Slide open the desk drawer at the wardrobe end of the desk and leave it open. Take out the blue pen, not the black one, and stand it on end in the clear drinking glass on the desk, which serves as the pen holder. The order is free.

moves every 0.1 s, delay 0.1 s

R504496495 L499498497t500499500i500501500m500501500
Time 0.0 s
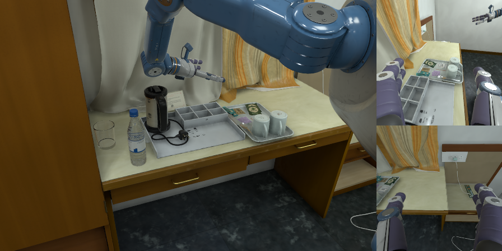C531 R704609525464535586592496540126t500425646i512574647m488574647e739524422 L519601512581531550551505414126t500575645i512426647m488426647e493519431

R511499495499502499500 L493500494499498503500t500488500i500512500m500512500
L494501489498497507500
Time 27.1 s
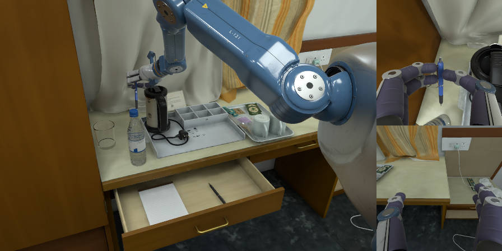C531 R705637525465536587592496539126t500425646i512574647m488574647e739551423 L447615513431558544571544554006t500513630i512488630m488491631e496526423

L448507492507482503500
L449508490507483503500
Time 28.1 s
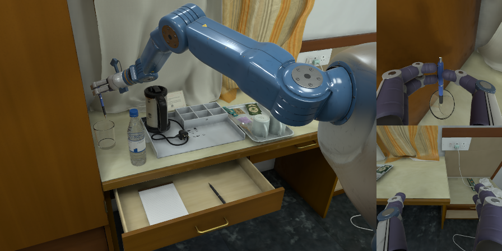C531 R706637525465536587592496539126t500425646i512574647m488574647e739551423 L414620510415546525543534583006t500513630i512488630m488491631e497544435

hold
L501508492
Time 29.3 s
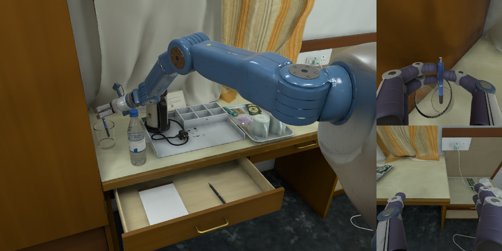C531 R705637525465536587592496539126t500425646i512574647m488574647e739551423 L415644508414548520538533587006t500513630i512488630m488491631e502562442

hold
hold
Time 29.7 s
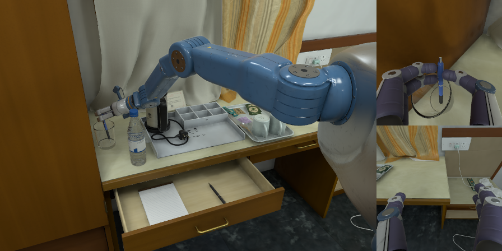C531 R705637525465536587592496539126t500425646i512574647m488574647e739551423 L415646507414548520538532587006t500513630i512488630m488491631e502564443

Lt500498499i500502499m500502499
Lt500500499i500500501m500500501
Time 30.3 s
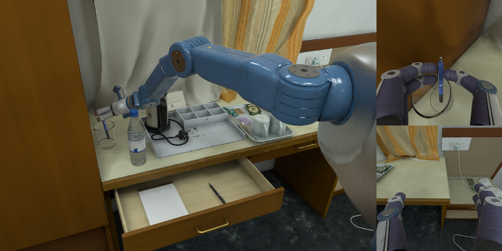C531 R705637525465536587592496539126t500425646i512574647m488574647e739551423 L415645508414548520538532587011t500516630i512487630m488489631e502564443

Lt500514500i500486500
Lm500489500
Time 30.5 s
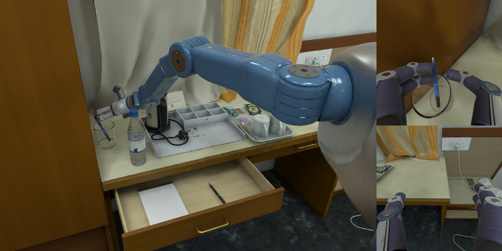C531 R705637525465536587592496539126t500425646i512574647m488574647e739551423 L415645508414548520538532587027t500524631i512478630m488481631e502564443

hold
hold
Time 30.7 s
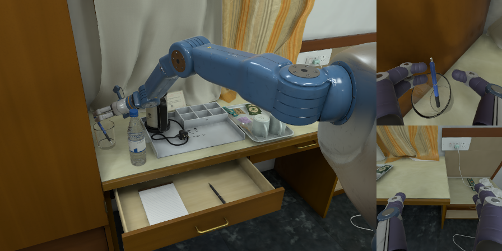C531 R705637525465536587592496539126t500425646i512574647m488574647e739551423 L415645508414548520538532587043t500531630i512471630m488472630e502564443

hold
Lt500499499
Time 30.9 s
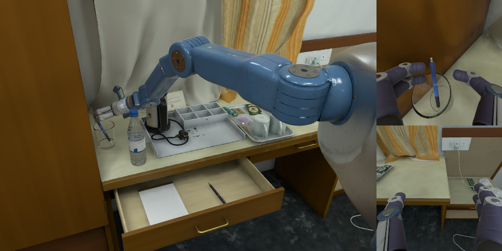C531 R705637525465536587592496539126t500425646i512574647m488574647e739551423 L415645508414548520538532587045t500532629i512470630m488470631e502564443

hold
L502496492
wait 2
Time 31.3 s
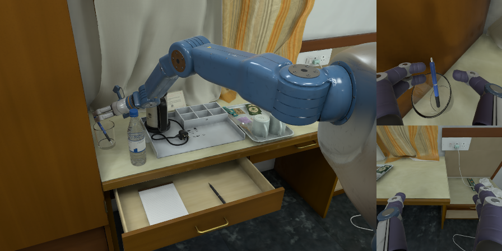C531 R705637525465536587592496539126t500425646i512574647m488574647e739551423 L415645508414548520538532587044t500531629i512470630m488470631e502564443

L506493492
L513488491
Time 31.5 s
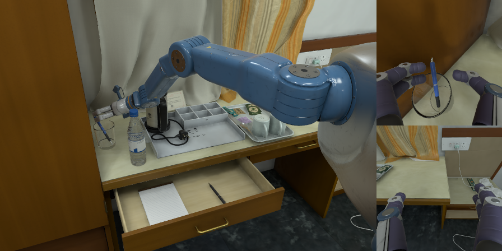C531 R705637525465536587592496539126t500425646i512574647m488574647e739551423 L415645507414548520538532587044t500531629i512470630m488470631e502564443

L520479489
L526469488
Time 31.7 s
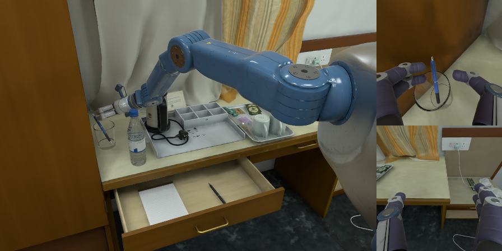C531 R705637525465536587592496539126t500425646i512574647m488574647e739551423 L418643507414548520538532587044t500531629i512470630m488470631e502560442

L528462487
L528459487
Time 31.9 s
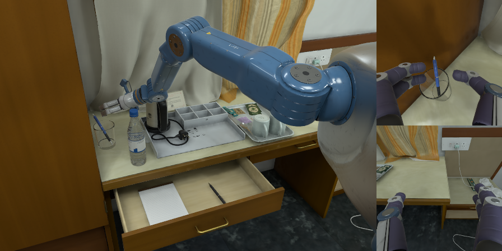C531 R705637525465536587592496539126t500425646i512574647m488574647e739551423 L424636506414548520539532587044t500531629i512470630m488470631e501552440

L525462488500499500500
L519471490
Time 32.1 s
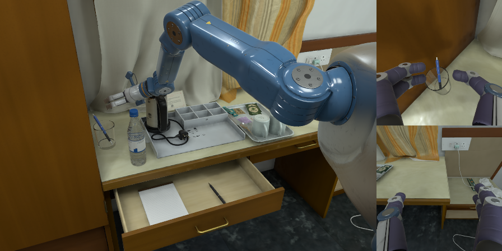C531 R706637525465536587592496539126t500425646i512574647m488574647e739551423 L430628504415548521539532587044t500531629i512470630m488470631e500542437

L510482492
hold
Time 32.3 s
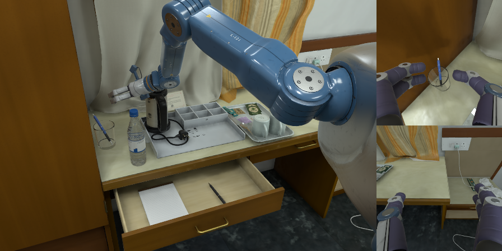C531 R706637525465536587592496539126t500425646i512574647m488574647e739551423 L434623503415548521539531587044t500531629i512470630m488470631e499536433

hold
hold
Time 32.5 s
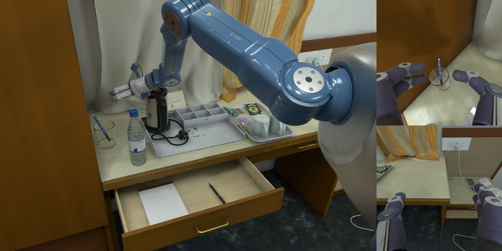C531 R706637525465536587592496539126t500425646i512574647m488574647e739551423 L434622503414548520538532587044t500531629i512470630m488470631e499535433

hold
hold
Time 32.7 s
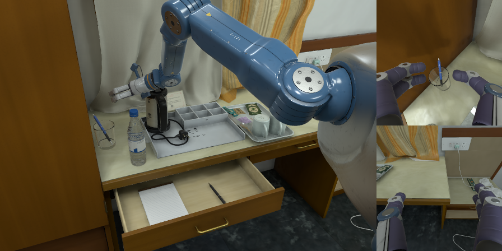C531 R705637525465536587592496539126t500425646i512574647m488574647e739551423 L434622503414548520538532587044t500531629i512470630m488470631e499535433

hold
hold
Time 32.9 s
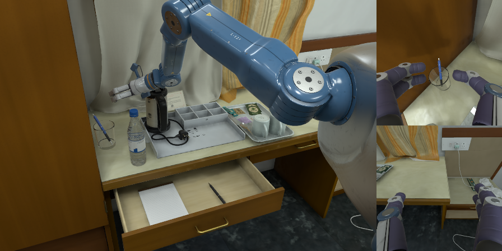C531 R706637525465536587592496539126t500425646i512574647m488574647e739551423 L434622503414548520538532587044t500531629i512470630m488470631e499535433

hold
hold
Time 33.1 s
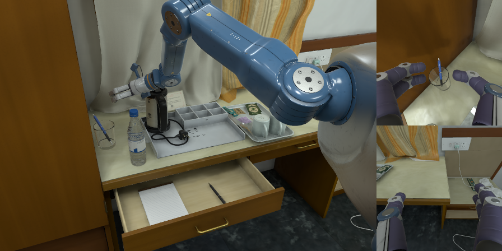C531 R705637525465536587592496539126t500425646i512574647m488574647e739551423 L434622503414548520538532587044t500531629i512470630m488470631e499535433

hold
hold
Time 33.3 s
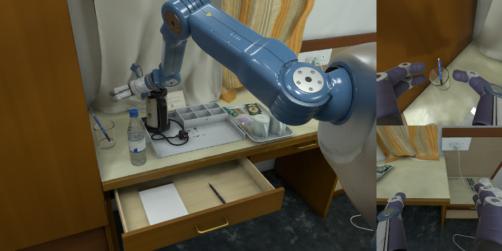C531 R705637525465536587592496539126t500425646i512574647m488574647e739551423 L434622503414548520538532587044t500531629i512470630m488470631e499535433

done
